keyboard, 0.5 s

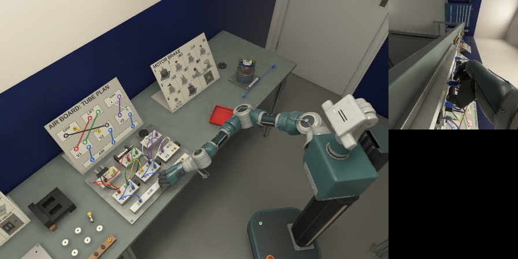R -153 1224 670, -76 57 31, -45 -11 -89, 10, tips 18 29 106, 18 64 107, 7 44 73, -10 40 65, -21 39 58. Base. Camera 2100, 0 79 62, 100 0 0

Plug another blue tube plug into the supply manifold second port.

> a3 r15 w3 i4 l5 middle 0 0 1 little 0 0 1
